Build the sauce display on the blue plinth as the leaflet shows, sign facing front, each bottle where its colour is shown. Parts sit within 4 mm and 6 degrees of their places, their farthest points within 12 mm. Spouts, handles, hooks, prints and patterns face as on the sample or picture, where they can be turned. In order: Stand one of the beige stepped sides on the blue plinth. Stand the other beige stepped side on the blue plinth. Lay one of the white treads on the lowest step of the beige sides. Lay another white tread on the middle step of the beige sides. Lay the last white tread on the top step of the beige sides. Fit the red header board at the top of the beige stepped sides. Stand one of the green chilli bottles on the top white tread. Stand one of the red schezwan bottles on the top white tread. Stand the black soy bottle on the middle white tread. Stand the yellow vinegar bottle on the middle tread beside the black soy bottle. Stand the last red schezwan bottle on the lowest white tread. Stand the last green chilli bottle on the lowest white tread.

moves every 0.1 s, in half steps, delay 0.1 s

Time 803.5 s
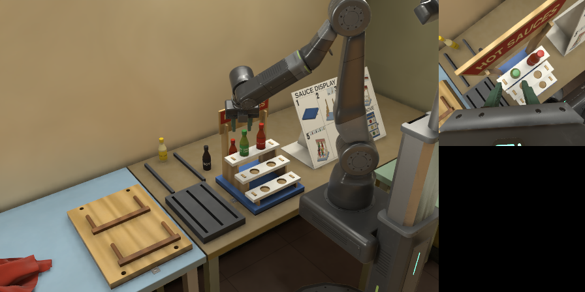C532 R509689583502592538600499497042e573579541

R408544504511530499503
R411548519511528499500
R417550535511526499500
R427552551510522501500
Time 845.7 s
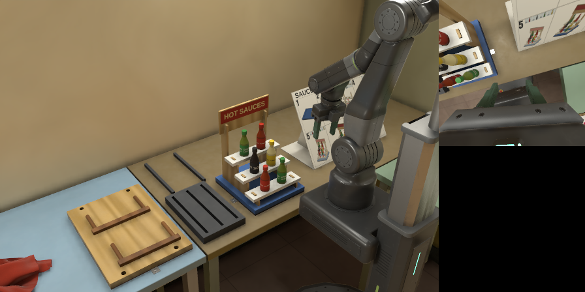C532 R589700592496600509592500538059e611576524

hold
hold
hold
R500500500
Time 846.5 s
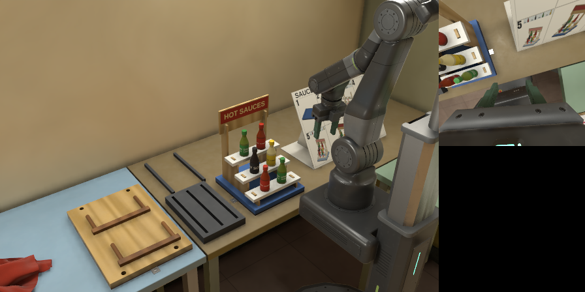C532 R589700592496600509592500538059e611576524

hold
hold
hold
hold
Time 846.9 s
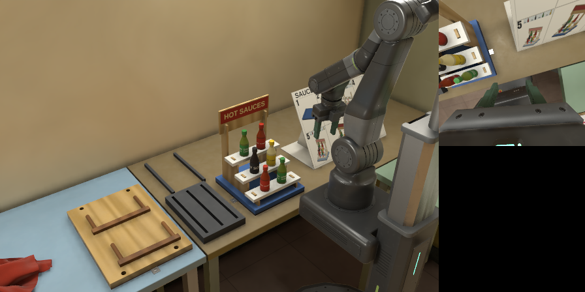C532 R589700592496600509592500538059e611576524

done
